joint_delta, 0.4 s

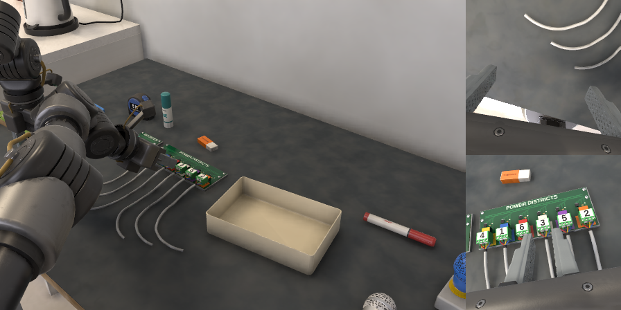R joints 102 -22 -120 36 -61 -11 -19, 768 53 63, 74 -10 -67, -14 -99 0, 22. L joints 124 19 -126 80 -72 35 147, 599 233 106, 0 0 -100, 0 -100 0, 110. Torso joints 547. Camera 153 -529 619, 70 46 -55, 54 -84 -2

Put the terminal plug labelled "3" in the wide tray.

R386485787296577289159500 L499501501501501499501500
